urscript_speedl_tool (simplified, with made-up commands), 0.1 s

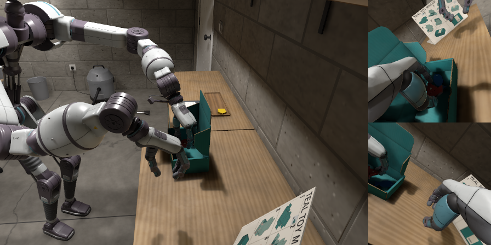R -49 540 606, 1 100 -2, 100 -1 8, 35, tips 22 30 153, 30 86 154, 5 85 154. L 12 634 899, 4 100 -4, -69 6 72, 36, tips 23 -22 154, 31 -87 154, 5 -71 155. Base. Camera 1568, 1 51 86, 100 -1 0

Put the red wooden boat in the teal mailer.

right: speedl(in_tool([0.000, 0.000, 0.000, 0.00, 0.00, 0.00]), a=5)
right: rq_move(180)
right: set_thumb([0.000, 0.000, 0.000])
right: set_index([0.000, 0.000, 0.000])
right: set_middle([0.000, 0.000, 0.000])
left: speedl(in_tool([-0.007, -0.003, 0.108, -0.12, 0.02, -0.01]), a=5)
left: rq_move(209)
left: set_thumb([0.000, 0.000, 0.000])
left: set_index([0.000, 0.000, 0.000])
left: set_middle([0.000, 0.000, 0.000])
set_base([0.000, 0.000, 0.00])
